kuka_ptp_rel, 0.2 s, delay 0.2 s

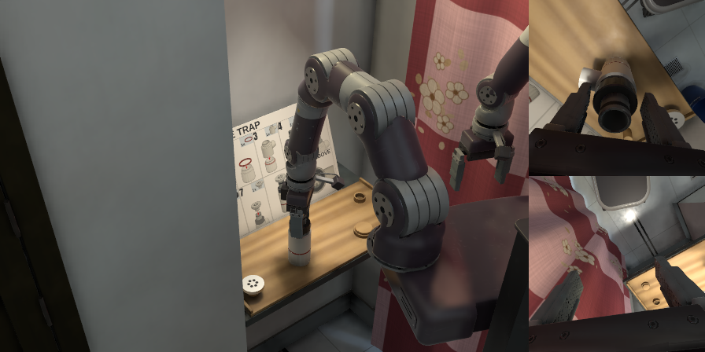R joints -29 0 22 132 0 25 29, 272 -72 332, 0 0 -100, 0 100 0, 94. L joints 14 41 39 81 0 18 49, 438 280 136, 1 0 -100, -89 45 -1, 65. Torso joints 871. Base. Camera -700 585 1182, 78 -15 -61, -21 -98 -2

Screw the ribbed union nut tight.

L: PTP_REL {A1 0.21, A2 0.02, A3 -0.06, A4 0.02, A5 0.96, A6 0.02, A7 24.13}
